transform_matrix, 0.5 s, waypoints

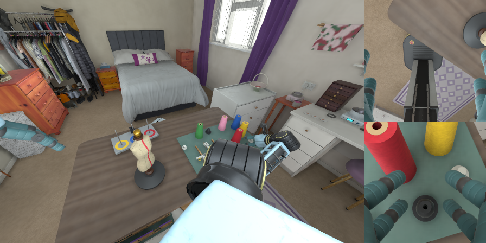R -11 -695 83, 44 -53 -73, -77 -64 0, 40, tips 19 -28 131, 19 28 131, -19 28 131, -19 -29 131. L 451 -14 404, 0 0 -100, 0 -100 0, 112, tips 19 66 131, 19 -66 131, -19 -66 131, -19 66 131. Base. Head -60 39. Camera 105 -65 623, 38 -67 -63, -87 -50 1
right matrix: 0.466 -0.770 0.436 -0.011 -0.559 -0.638 -0.530 -0.695 0.686 0.003 -0.728 0.083; gripper: 0.040; thumb: 0.019 -0.028 0.131; index: 0.019 0.028 0.131; middle: -0.019 0.028 0.131; ring: -0.019 -0.029 0.131
left matrix: 1.000 0.000 -0.001 0.451 0.000 -1.000 -0.002 -0.014 -0.001 0.002 -1.000 0.404; gripper: 0.112; thumb: 0.019 0.066 0.131; index: 0.019 -0.066 0.131; middle: -0.019 -0.066 0.131; ring: -0.019 0.066 0.131
base: 0.000 0.000 0.000
head: -1.051 0.689

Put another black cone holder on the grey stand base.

right matrix: 0.465 -0.770 0.436 -0.011 -0.560 -0.638 -0.529 -0.694 0.686 0.002 -0.728 0.044; gripper: 0.041; index: 0.019 0.029 0.131; ring: -0.019 -0.028 0.131
left matrix: 1.000 0.000 -0.001 0.451 0.000 -1.000 -0.001 -0.015 -0.001 0.001 -1.000 0.405
head: -1.050 0.690
